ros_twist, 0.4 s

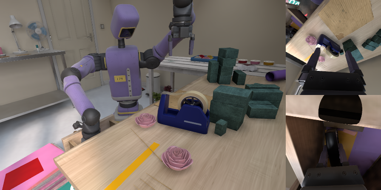R 474 -135 30, 1 -16 -99, -86 50 -9, 26. L 379 249 411, 0 0 -100, 0 100 0, 68. Camera 1005 76 498, -93 3 -38, 5 100 -5

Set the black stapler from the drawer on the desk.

right_twist: {linear: {x: -0.016, y: -0.008, z: 0.129}, angular: {x: 0.00, y: 0.00, z: 0.00}}
right_gripper: {position: 0.000}
left_twist: {linear: {x: 0.000, y: 0.000, z: 0.000}, angular: {x: 0.00, y: 0.00, z: 0.00}}
left_gripper: {position: 0.068}
